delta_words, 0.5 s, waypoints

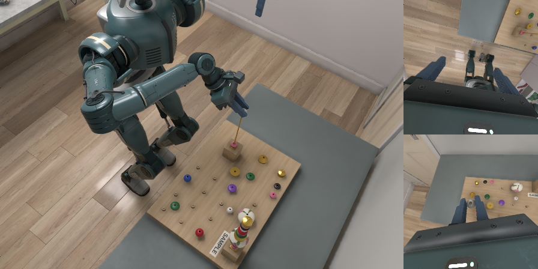R 189 819 663, 68 71 -18, -26 0 -97, 20. L 265 662 986, 0 100 0, -57 0 -82, 110. Base. Camera 1118, 6 82 57, 100 -7 0

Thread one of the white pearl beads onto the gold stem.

R down 96 close 3 L right 0 B500500500
